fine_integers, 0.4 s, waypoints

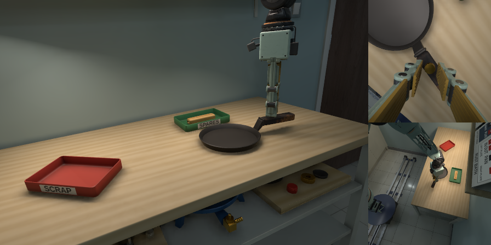R 772 389 888, 0 0 -100, 64 -77 0, 34. Camera 241 927 1115, 87 -35 -34, -40 -91 -8
77173,38862,88778,-29553,-10655,34,3354

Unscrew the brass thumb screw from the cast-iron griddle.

77195,38870,88833,-29566,-10623,25,1257
